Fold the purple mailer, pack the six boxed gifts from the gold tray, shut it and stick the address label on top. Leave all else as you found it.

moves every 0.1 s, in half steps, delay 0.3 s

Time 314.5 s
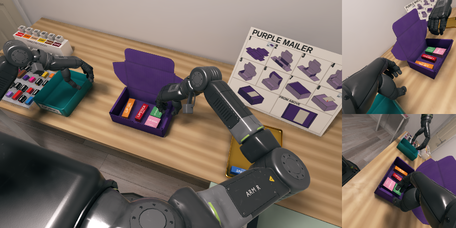C556 R505661357500600500406500535023t515529624i521566625m504567625r487568622l472570610e562617285 L422654386526596490425514436036t515479624i521428625m504428625r488427622l472425609e345645324

R592502450500502500500m500500499
R592502450
R594504450
R594502452
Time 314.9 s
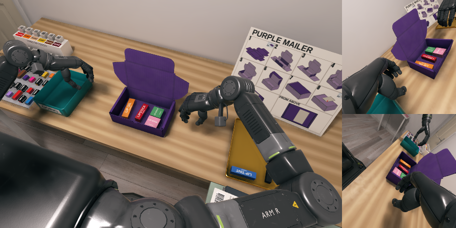C556 R525661347500600500406500535026t515526625i521567625m504567626r487568622l472570610e569613270 L422654386526596490425514436036t515479624i521428625m504428625r488427622l472425609e345645324

R594502452498502498500
R592504452
R592504452e507474464
R592502450500502500500
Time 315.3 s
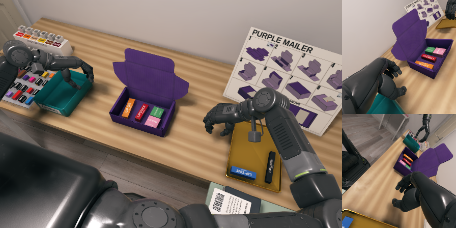C556 R546662337500600500407500536026t515526625i521567625m504567625r487568622l472570610e573608256 L422654386526596490425514436036t515479624i521428625m504428625r488427622l472425609e345645324

R592502452
R592504452
R590508452
R588516453
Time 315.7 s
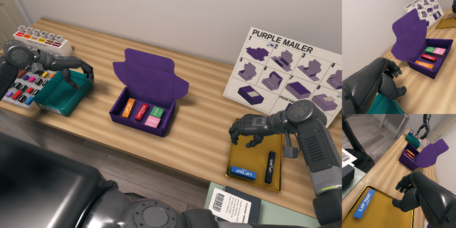C556 R566663326500600500407500538026t515526625i521567625m504567625r487568622l472570610e575603248 L422654386526596490425514436036t515479624i521428625m504428625r488427622l472425609e345645324

R581538458
R566554466
R539540480
R511514494
